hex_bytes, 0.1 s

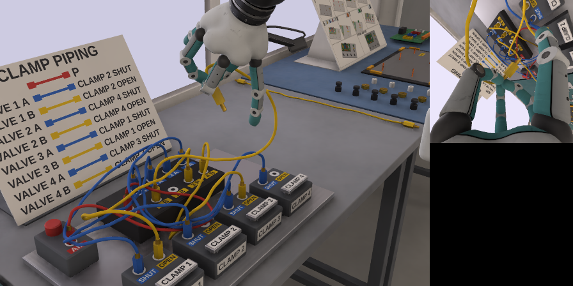R -13 264 741, -38 83 40, -71 1 -70, 1, tips 0 -7 133, 89 -29 145, 4 7 133, -7 7 134, -89 -29 145. Base. Camera 558, 0 45 89, 100 1 0

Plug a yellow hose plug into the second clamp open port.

84A8A58BE7887CE75EFFF800800800800800800800800800800800800800800800800800800
